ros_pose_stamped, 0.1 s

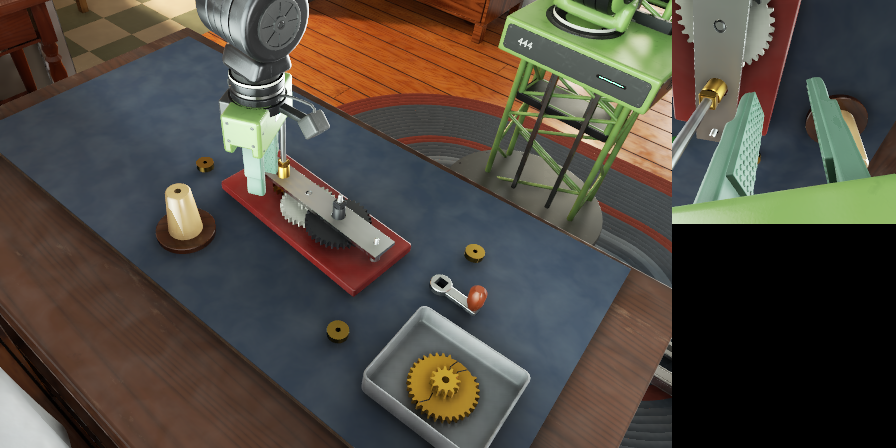R 964 -27 102, 0 0 -100, 88 48 0, 36. Camera 1302 413 606, -51 -46 -73, -71 71 5
pose: {position: {x: 0.9645, y: -0.0275, z: 0.1025}, orientation: {x: -0.509, y: -0.861, z: 0.000, w: 0.001}}
gripper: {position: 0.0356}

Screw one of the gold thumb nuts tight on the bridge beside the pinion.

pose: {position: {x: 0.9934, y: -0.0492, z: 0.0925}, orientation: {x: -0.384, y: -0.923, z: 0.000, w: 0.001}}
